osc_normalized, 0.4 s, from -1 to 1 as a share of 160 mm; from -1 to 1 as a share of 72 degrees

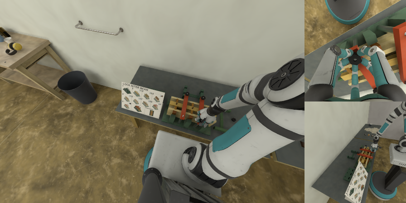R 370 -74 207, 0 -1 -100, 99 12 0, 30, tips 0 -22 145, 21 -7 145, 13 19 145, -14 18 145, -22 -9 145. Base. Camera 6 206 949, 48 14 -86, 29 -96 0

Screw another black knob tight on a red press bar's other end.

[0.001, -0.001, -0.003, -0.002, -0.005, -0.490, 0.82, 0.000, -0.006, 0.007, 0.006, 0.001, 0.007, 0.002, 0.001, 0.008, -0.002, 0.001, 0.008, -0.008, 0.004, 0.010, 0.000, 0.000, 0.000]
